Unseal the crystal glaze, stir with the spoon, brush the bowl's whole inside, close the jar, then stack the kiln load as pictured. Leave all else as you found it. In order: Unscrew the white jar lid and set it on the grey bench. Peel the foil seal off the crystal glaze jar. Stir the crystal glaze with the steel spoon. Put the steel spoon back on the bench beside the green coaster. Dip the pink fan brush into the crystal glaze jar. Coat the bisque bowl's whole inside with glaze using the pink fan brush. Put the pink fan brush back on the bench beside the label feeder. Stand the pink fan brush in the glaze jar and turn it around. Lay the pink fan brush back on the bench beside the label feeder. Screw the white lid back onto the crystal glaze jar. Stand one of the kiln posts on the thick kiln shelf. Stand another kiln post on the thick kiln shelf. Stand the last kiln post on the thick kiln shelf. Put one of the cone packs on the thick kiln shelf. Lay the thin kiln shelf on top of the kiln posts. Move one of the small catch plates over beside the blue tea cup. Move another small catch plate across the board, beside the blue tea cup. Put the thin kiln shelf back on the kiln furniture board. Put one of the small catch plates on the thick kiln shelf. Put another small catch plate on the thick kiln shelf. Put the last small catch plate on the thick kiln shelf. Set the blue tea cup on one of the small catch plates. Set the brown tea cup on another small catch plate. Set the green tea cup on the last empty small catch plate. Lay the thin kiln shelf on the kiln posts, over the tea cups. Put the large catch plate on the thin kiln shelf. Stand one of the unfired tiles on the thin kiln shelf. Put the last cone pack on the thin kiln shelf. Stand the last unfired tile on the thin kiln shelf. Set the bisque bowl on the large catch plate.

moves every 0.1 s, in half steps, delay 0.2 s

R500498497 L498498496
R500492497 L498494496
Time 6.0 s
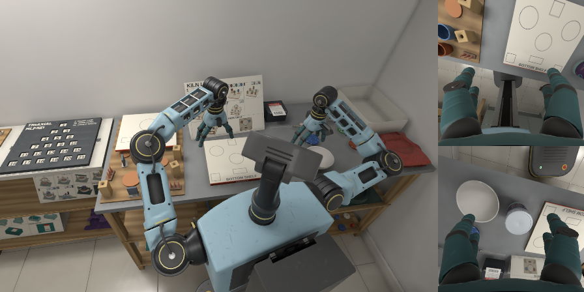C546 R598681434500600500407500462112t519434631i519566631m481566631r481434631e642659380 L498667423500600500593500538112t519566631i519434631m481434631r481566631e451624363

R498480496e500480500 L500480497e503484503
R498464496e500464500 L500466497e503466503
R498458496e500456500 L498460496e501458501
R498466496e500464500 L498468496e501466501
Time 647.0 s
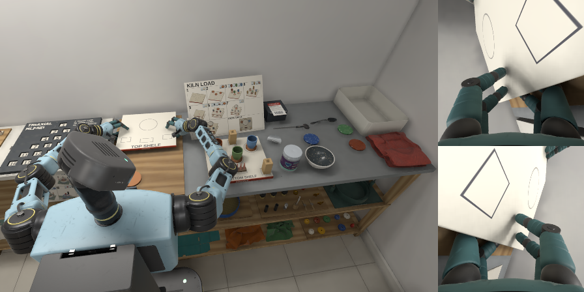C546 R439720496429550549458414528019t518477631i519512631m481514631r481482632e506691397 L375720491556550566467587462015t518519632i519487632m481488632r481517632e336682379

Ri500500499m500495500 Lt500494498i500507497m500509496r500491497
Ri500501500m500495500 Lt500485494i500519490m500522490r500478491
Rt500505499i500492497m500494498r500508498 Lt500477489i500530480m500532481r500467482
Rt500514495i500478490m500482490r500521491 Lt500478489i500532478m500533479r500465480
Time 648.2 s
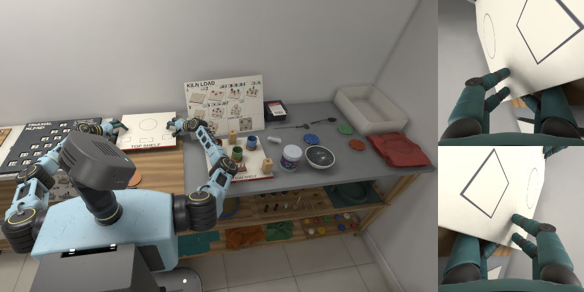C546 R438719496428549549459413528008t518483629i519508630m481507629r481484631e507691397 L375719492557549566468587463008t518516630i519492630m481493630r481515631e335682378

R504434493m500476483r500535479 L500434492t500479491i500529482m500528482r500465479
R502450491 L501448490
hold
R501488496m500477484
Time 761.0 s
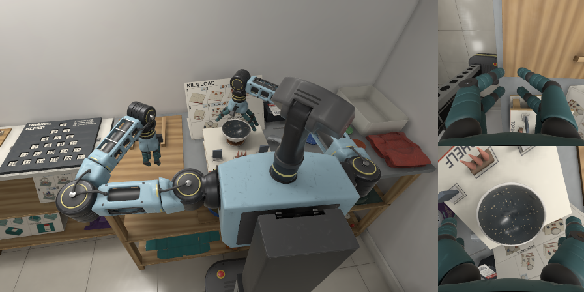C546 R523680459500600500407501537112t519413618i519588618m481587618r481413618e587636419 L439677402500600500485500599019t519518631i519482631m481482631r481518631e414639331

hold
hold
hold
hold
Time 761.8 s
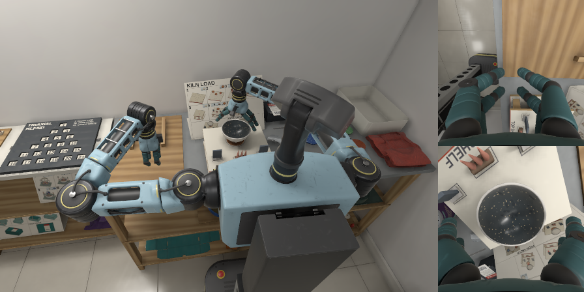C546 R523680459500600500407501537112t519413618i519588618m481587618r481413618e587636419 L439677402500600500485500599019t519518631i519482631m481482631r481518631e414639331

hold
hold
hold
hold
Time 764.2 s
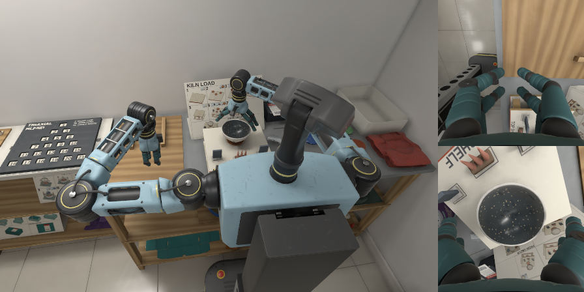C546 R523680459500600500407501537112t519413618i519588618m481587618r481413618e587636419 L439677402500600500485500599019t519518631i519482631m481482631r481518631e414639331

hold
hold
hold
hold
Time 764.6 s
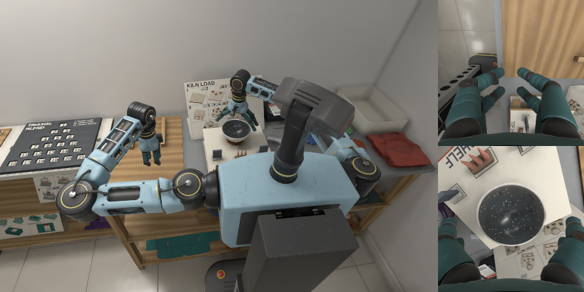C546 R523680459500600500407501537112t519413618i519588618m481587618r481413618e587636419 L439677402500600500485500599019t519518631i519482631m481482631r481518631e414639331

hold
hold
hold
hold
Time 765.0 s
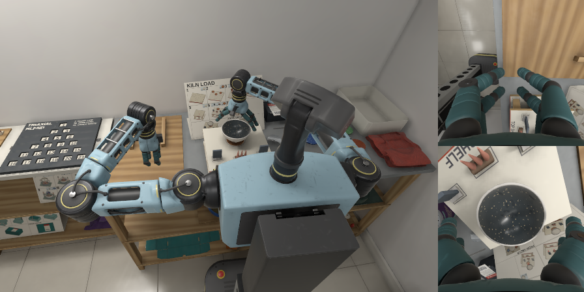C546 R523680459500600500407501537112t519413618i519588618m481587618r481413618e587636419 L439677402500600500485500599019t519518631i519482631m481482631r481518631e414639331

hold
hold
hold
hold
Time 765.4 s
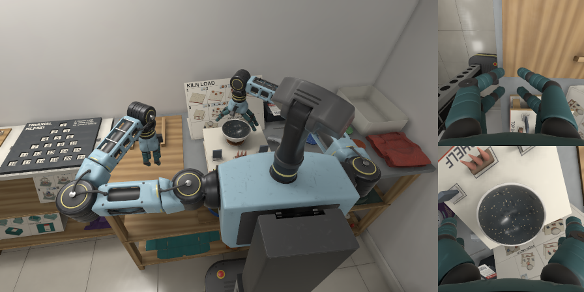C546 R523680459500600500407501537112t519413618i519588618m481587618r481413618e587636419 L439677402500600500485500599019t519518631i519482631m481482631r481518631e414639331

hold
hold
R547498483
R592496469e605510508
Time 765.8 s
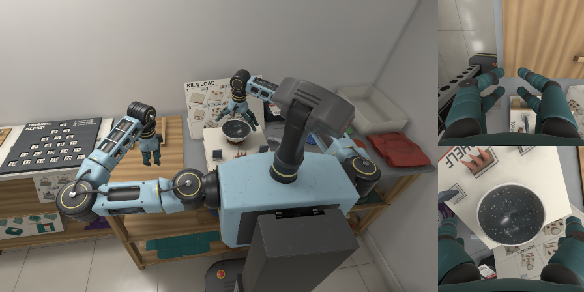C546 R523680459500600500407501537112t519413618i519588618m481587618r481413618e587636419 L439677402500600500485500599019t519518631i519482631m481482631r481518631e414639331

R625496462e635510503
R632494460e633506490
R631494459
R628494459
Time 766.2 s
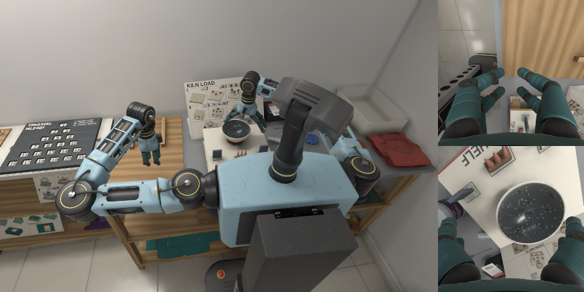C546 R541679454500600501407499536112t519413618i519588618m481587618r481413618e609637420 L439677402500600500485500599019t519518631i519482631m481482631r481518631e414639331

R628496459
R630496460
R631496462
R630496460e601496432
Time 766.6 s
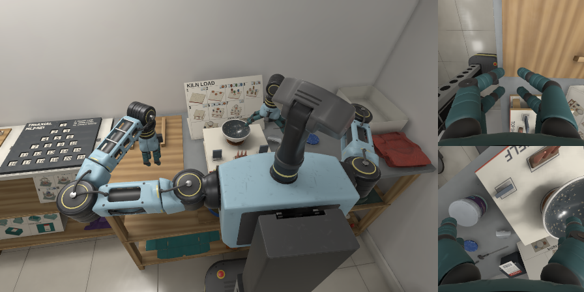C546 R564679447500600501407499536112t519413618i519588618m481587618r481413618e631639413 L439677402500600500485500599019t519518631i519482631m481482631r481518631e414639331

R630496460
R630496460
R628496459
R628494459
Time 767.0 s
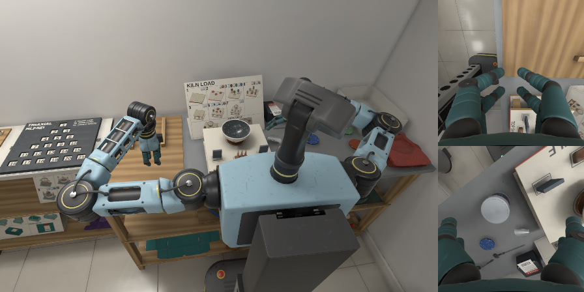C546 R584678441500600501407499536112t519413618i519588618m481587618r481413618e649639399 L439677402500600500485500599019t519518631i519482631m481482631r481518631e414639331

R628494459
R621496461
R583498473
R542498486
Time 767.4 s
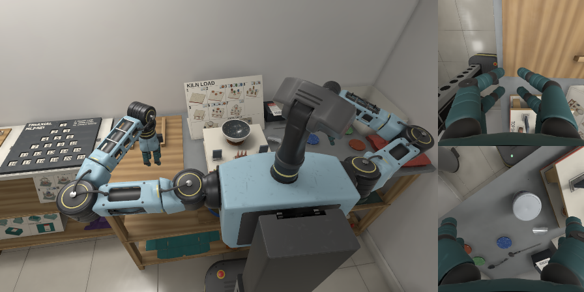C546 R607677434500600501407499536112t519413618i519588618m481587618r481413618e662638380 L439677402500600500485500599019t519518631i519482631m481482631r481518631e414639331

hold
hold
hold
R501498496
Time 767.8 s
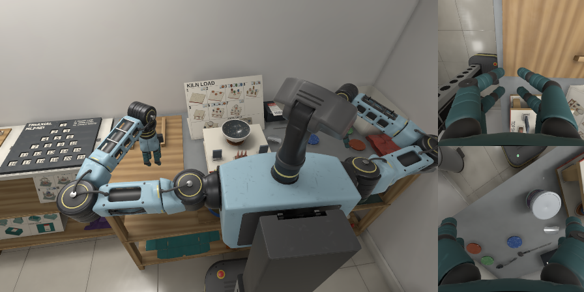C546 R614677432500600500407500536112t519413618i519588618m481587618r481413618e664637376 L439677402500600500485500599019t519518631i519482631m481482631r481518631e414639332

hold
R501498496
hold
hold
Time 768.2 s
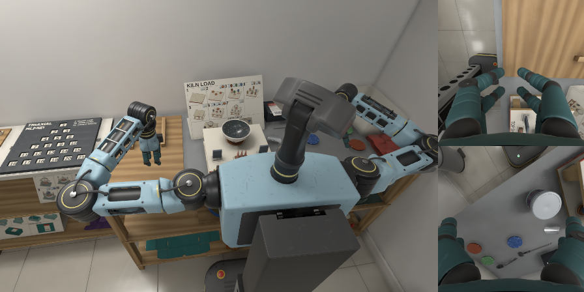C546 R615677432500600500407500537112t519413618i519588618m481587618r481413618e664637376 L439677402500600500485500599019t519518631i519482631m481482631r481518631e414639331

hold
hold
hold
hold
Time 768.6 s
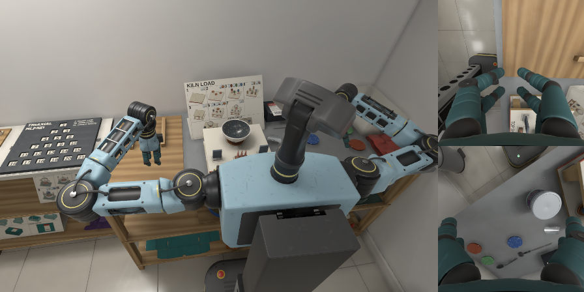C546 R614677432500600500407500537112t519413618i519588618m481587618r481413618e664637376 L439677402500600500485500599019t519518631i519482631m481482631r481518631e414639331

hold
hold
hold
hold
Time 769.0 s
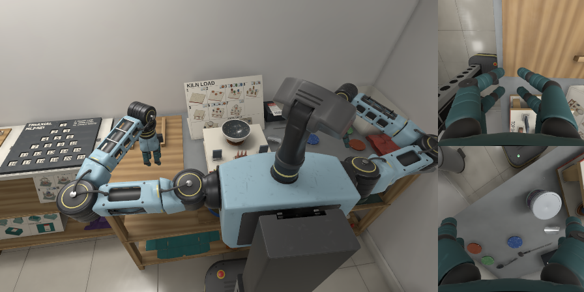C546 R615677432500600500407500537112t519413618i519588618m481587618r481413618e664637376 L439677402500600500485500599019t519518631i519482631m481482631r481518631e414639331

hold
hold
hold
hold
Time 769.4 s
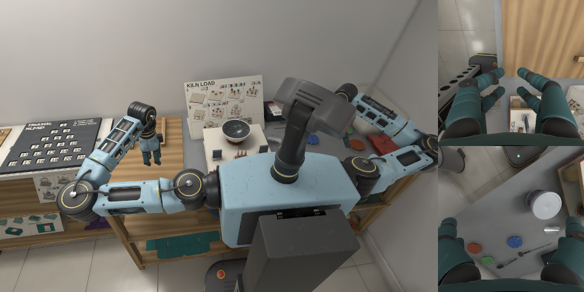C546 R615677432500600500407500537112t519413618i519588618m481587618r481413618e664637376 L439677402500600500485500599019t519518631i519482631m481482631r481518631e414639331

hold
hold
hold
hold
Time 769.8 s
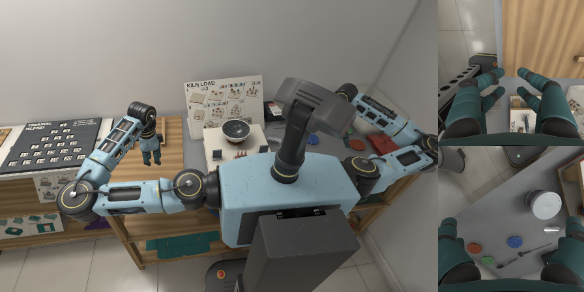C546 R615677432500600500407500537112t519413618i519588618m481587618r481413618e664637376 L439677402500600500485500599019t519518631i519482631m481482631r481518631e414639331

hold
hold
hold
hold
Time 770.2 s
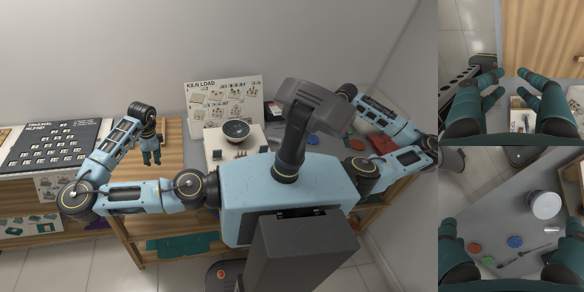C546 R615677432500600500407500537112t519413618i519588618m481587618r481413618e664637376 L439677402500600500485500599019t519518631i519482631m481482631r481518631e414639331

hold
hold
hold
hold
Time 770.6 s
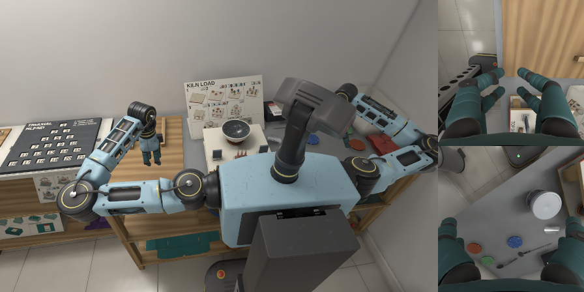C546 R615677432500600500407500537112t519413618i519588618m481587618r481413618e664637376 L439677402500600500485500599019t519518631i519482631m481482631r481518631e414639331

hold
hold
hold
hold
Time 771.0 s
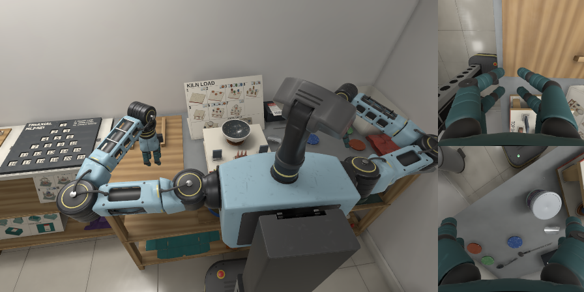C546 R615677432500600500407500537112t519413618i519588618m481587618r481413618e664637376 L439677402500600500485500599019t519518631i519482631m481482631r481518631e414639331

hold
hold
hold
hold
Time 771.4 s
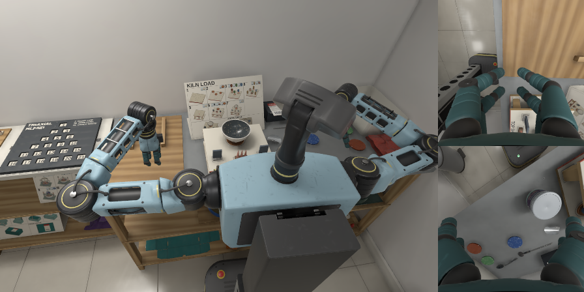C546 R615677432500600500407500537112t519413618i519588618m481587618r481413618e664637376 L439677402500600500485500599019t519518631i519482631m481482631r481518631e414639331

hold
hold
hold
hold
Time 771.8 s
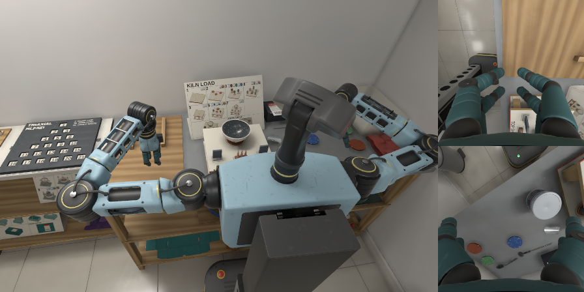C546 R615677432500600500407500537112t519413618i519588618m481587618r481413618e664637376 L439677402500600500485500599019t519518631i519482631m481482631r481518631e414639331

done
